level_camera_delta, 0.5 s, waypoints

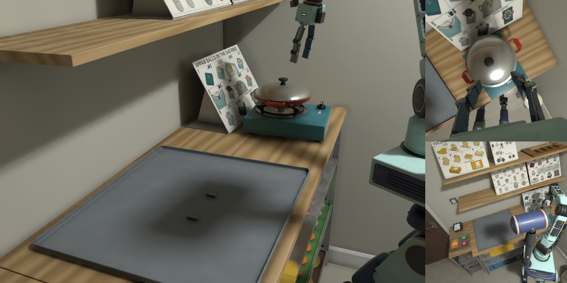R 314 305 1509, -14 98 11, 63 0 78, 80. Base. Camera 595, -1 39 92, 100 2 0

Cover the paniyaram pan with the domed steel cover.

R510491496499499499500 B500500500
